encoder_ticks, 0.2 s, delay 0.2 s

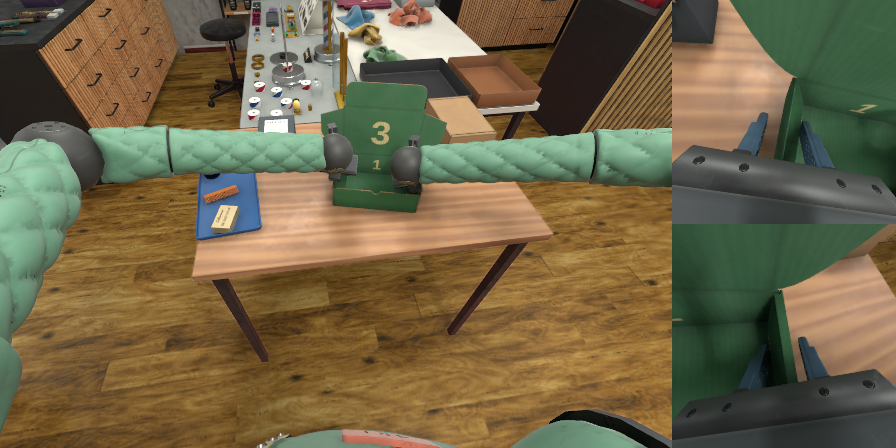R joints 79 48 -106 107 34 -81 77, 806 -304 28, 52 -39 -76, -16 -92 37, 40. L joints 78 22 -101 96 37 -66 78, 853 -70 48, 61 -9 -78, -20 -98 -4, 44. Torso joints 712. Head -5 50. Camera 137 -7 666, 64 -5 -77, -8 -100 0
2942,2593,847,3268,2434,1127,2922,40,2930,2299,903,3139,2470,1302,2934,44,712,1996,2616

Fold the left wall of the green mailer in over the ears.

2930,2589,837,3260,2393,1128,2946,39,2963,2242,833,3105,2450,1173,2892,44,712,1996,2616
